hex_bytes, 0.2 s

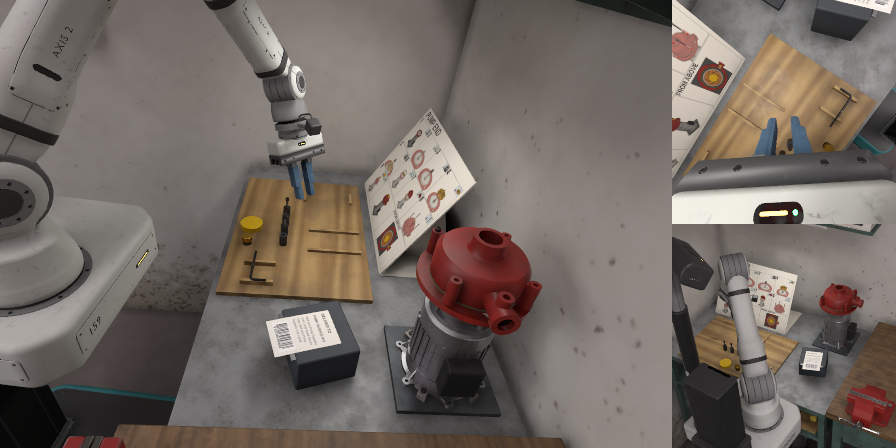R -19 465 763, 25 94 -24, -77 4 -64, 19. Base. Camera 637, 6 58 81, 99 -11 0

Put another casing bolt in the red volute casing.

5C181D882813893728D4C800800800
